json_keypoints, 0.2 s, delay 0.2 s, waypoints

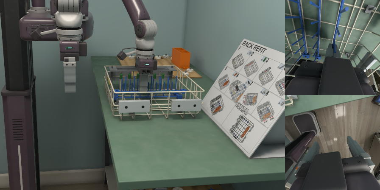R 62 -515 173, 0 0 -100, 0 -100 0, 94. L 323 -246 66, 0 1 -100, 1 -100 -1, 5. Base. Camera 70 -1498 459, 19 93 -31, 98 -18 4
{"right": {"points": [61.4, -514.8, 293.2, 61.8, -457.7, 173.3, 61.8, -571.7, 173.2]}, "left": {"points": [323.8, -247.1, 186.0, 323.4, -258.6, 65.9, 323.1, -233.9, 66.1]}, "base": [0.0, 0.0, 0.000]}

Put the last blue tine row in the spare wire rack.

{"right": {"points": [62.1, -514.7, 293.1, 62.0, -457.7, 173.1, 62.0, -571.7, 173.1]}, "left": {"points": [323.1, -246.8, 179.2, 323.1, -256.4, 59.2, 322.9, -236.4, 59.3]}, "base": [0.5, -0.3, 0.000]}
